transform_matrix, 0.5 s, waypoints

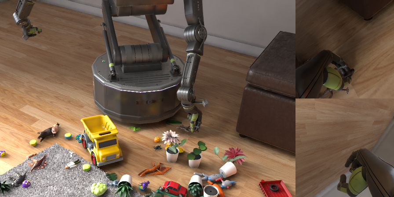R -417 -533 297, -54 73 -42, -49 -68 -55, 12, tips 18 28 106, 18 66 107, 6 44 74, -10 40 66, -22 39 59. L 357 208 50, 28 -11 -95, 60 -76 26, 12, tips 16 -32 124, 24 -58 126, 6 -59 125, -10 -43 56, -22 -41 51. Camera 1688 -386 1119, -82 21 -53, 23 97 3
right matrix: 0.681 -0.490 -0.544 -0.417 0.093 -0.679 0.728 -0.533 -0.726 -0.547 -0.417 0.297; gripper: 0.012; thumb: 0.018 0.028 0.106; index: 0.018 0.066 0.107; middle: 0.006 0.044 0.074; ring: -0.010 0.040 0.066; little: -0.022 0.039 0.059
left matrix: 0.754 0.596 0.276 0.357 0.641 -0.759 -0.113 0.208 0.142 0.262 -0.954 0.050; gripper: 0.012; thumb: 0.016 -0.032 0.124; index: 0.024 -0.058 0.126; middle: 0.006 -0.059 0.125; ring: -0.010 -0.043 0.056; little: -0.022 -0.041 0.051

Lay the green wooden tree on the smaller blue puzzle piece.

right gripper: 0.013; thumb: 0.018 0.027 0.107; middle: 0.006 0.043 0.073; little: -0.021 0.039 0.059
left matrix: 0.615 0.715 0.332 0.358 0.757 -0.654 0.007 0.278 0.222 0.247 -0.943 0.063; gripper: 0.000; thumb: 0.018 -0.054 0.116; index: 0.021 -0.046 0.121; middle: 0.006 -0.050 0.122; ring: -0.010 -0.044 0.056; little: -0.021 -0.041 0.051
